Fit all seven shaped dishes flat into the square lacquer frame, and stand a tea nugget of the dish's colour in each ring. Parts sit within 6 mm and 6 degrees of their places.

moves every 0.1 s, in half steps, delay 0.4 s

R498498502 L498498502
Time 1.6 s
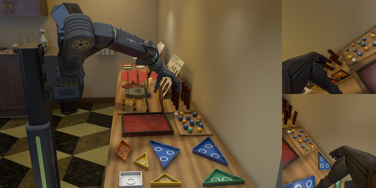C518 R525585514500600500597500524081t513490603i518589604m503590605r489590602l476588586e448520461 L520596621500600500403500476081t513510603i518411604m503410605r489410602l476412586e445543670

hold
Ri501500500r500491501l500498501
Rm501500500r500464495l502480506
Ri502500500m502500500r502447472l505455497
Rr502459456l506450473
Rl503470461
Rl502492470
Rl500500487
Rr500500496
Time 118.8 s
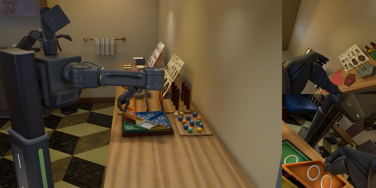C518 R474635578503600500400503491000t513535604i520545605m504545605r491536547l481535542e511574514 L369557682557576530433564463081t513510603i518411604m503410605r489410602l476412586e291589622

R499500496
R499504496
R499510496
R501514496
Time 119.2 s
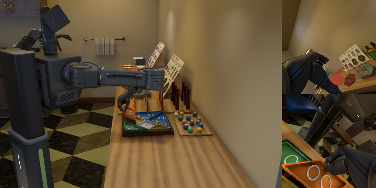C518 R474635579503600500400503491000t513535604i520545605m504545605r491536547l481535542e511574514 L369557683557577530433564463081t513510603i518411604m503410605r489410602l476412586e291589622

R501514496
hold
hold
hold
R498502498500500498500
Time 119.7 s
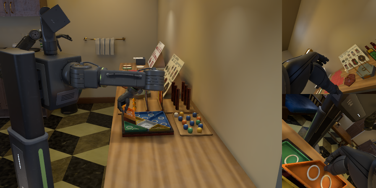C518 R474636578503600500400503491000t513535604i520545605m504545605r491536547l481535542e511574514 L369557682557576530433564463081t513510603i518411604m503410605r489410602l476412586e291589622

R498510498501498492500
R498518500502498486500
R498520500502498486500
R498520500t504532481i496483492
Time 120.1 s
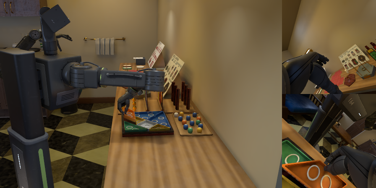C518 R474637578503600500400503491000t513535604i520545605m504545605r491536547l481535542e511575514 L369557682557576530433564463081t513510603i518411604m503410605r489410602l476412586e291589622

R500520498
R500520498
R500518498
R498518498
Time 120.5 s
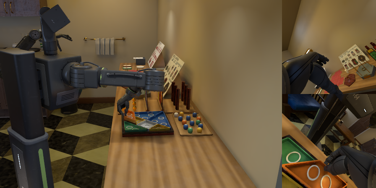C518 R474640578510600501401510490000t513535604i520545605m504545605r491536547l481535542e511575515 L369557682557576530433564463081t513510603i518411604m503410605r489410602l476412586e291589622

R498516500
R498514502
R497510504
R495506503
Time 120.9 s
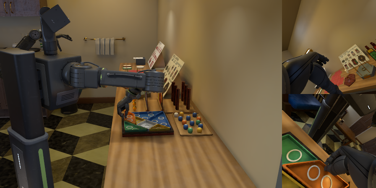C518 R474644578510599501401510490000t512535604i518545605m504545605r491536547l481535542e511577515 L369557682557576530433564463081t513510603i518411604m503410605r489410602l476412586e291589622

R497502504
hold
R500500500
hold
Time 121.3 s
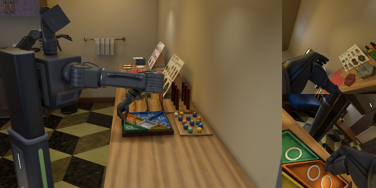C518 R473647579510599501401510490000t512535604i518545605m504545605r491536547l481535542e511578516 L369557682557576530433564463081t513510603i518411604m503410605r489410602l476412586e291589622

hold
Rt502517493i499492497m500492496
Rt500501500i500499500m500499500
Rt500499500i500501500m500501500
Rt500499500i500502500m500502500
Rt500499499i500503499m500502499
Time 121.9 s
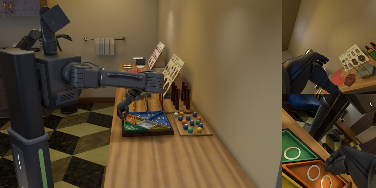C518 R473647579510599501401510489000t512535604i518545605m504545605r491536547l481535542e511578517 L369557682557576531433564463081t513510603i518411604m503410605r489410602l476412586e291589622

Rt500499499i500503500m500503500
Rt501494499i500507500m500506500r500499503l500499503
Ri501508501m501504501
Ri502508500r500498505l501498505
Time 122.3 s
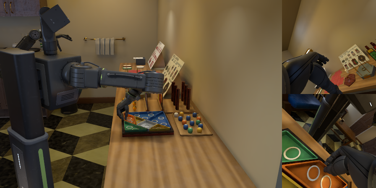C518 R473647580510599501401510490001t512532605i518546605m504546605r491536547l481535542e511578517 L369557682557576530433564463081t513510603i518411604m503410605r489410602l476412586e291589622

Ri502506501r500499503l500500503
R498496498t500500501m501501500l500500502
R499484496i501503501r500500502l500500501
R501470496
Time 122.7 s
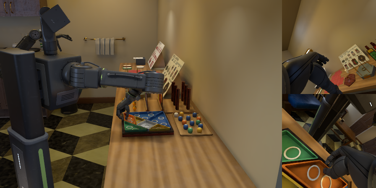C518 R473647580510599501401510490010t512528604i518551605m504551605r491535549l481534545e511578517 L369557682557576530433564463081t513510603i518411604m503410605r489410602l476412586e291589622

R500458498i500497500l501500501e503474494
R500452498i499496500r500500502e503472496
R500454498l500500501e500480498
R500464498e501486496
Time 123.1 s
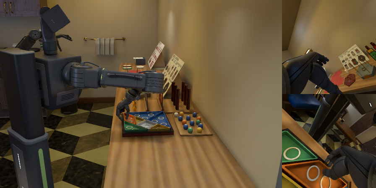C518 R473646580510599501401510490015t513526605i520556605m505552605r491534552l481534548e511578517 L369557683557576530433564463081t513510603i518411604m503410605r489410602l476412586e291589622

R500478498i500499500
R500490498
hold
hold
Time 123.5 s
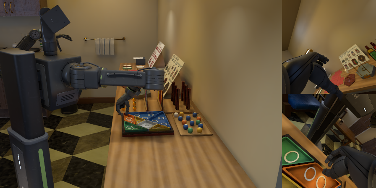C518 R473639579511599502401511490013t513527605i520553606m506552605r491534555l482534549e511574516 L369557682557576530433564463081t513510603i518411604m503410605r489410602l476412586e291589623

hold
Rt500499500i500502500
Rt500491501i500511502m499494495
Rt499478502i498524502m499485480
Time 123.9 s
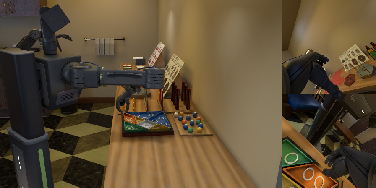C518 R473636580510599501401510490013t513526605i520552606m506552605r491534555l481534549e511573515 L369557682557576530433564463081t513510603i518411604m503410605r489410602l476412586e291589622

Rt500469499i496530499m500484466
Rt501473497i496524496m501493468
Ri495513496m501499482
Rm500500494
Rt500497499m500500496
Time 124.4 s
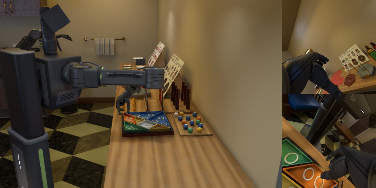C518 R473636580510599501401510490031t512511607i519571608m504540591r491534555l481534549e511573515 L369557682557576530433564463081t513510603i518411604m503410605r489410602l476412586e291589622

Rm500501497
hold
hold
hold
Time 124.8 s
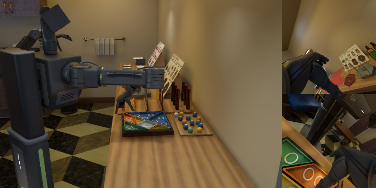C518 R473636580510599501401510490058t513490603i513586605m505536565r491534555l481534549e511573516 L369557682557576530433564463081t513510603i518411604m503410605r489410602l476412586e291589622

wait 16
R502498498500504500500t500510501i500494500l501499501
R508498499500508500500t500515501i500489500
R518500501500514498500t500515501i500488500
R528500504500522498500t500512500i500488500
R540500506501530496500t499504500i499495500
R551500510499540496500t500506500i500494500m500500499l500500499
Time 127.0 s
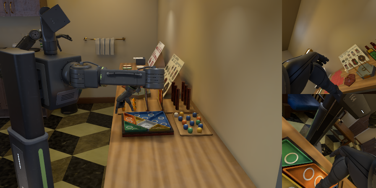C518 R474636580510599501401510491052t513495604i513582605m505537563r491534555l482533550e511573515 L369557683557576530433564463081t513510603i518411604m503410605r489410602l476412586e291589622

R565500512499550494500t500502500i500498500l500500499
R574500516499558494500t500503500i500495500l501500500
R586500517499568494500t500504500l500500501
R596500519497574493500t500500499i500499500e499490480
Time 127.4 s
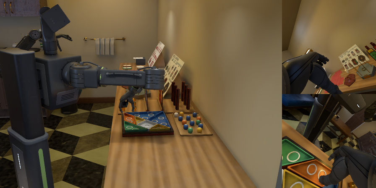C518 R479636581512599499401512504033t513508604i513570605m505537563r491534555l482533550e511573513 L369557682557576530433564463081t513510603i518411604m503410605r489410602l476412586e291589622

R606500520497580493500t500505500i500495500l500500499e498490484
R610498523499584496500t500501500i500499500m500500501l501500500e500490490
R612498523500586498500t500503500i500497500m500500501e499496494
R612500523502586498500t500501500i500501500e500494498
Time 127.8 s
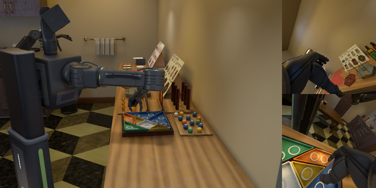C518 R492636584514599493409515538026t513512605i513565605m505537562r491534555l482533550e511573509 L369557682557576530433564463081t513510603i518411604m503410605r489410602l476412586e291589622

R614500522504586501500i500501500
R614500522506586501500
R614498522508586501500
R612498521512586500500t500499500
